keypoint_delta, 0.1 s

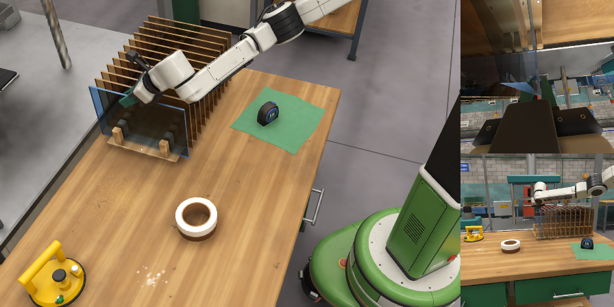R -295 905 1009, -69 68 24, -29 5 -96, 19. Camera 1105, 0 75 66, 100 0 0

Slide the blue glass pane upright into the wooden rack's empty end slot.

R500501500502500505500501496
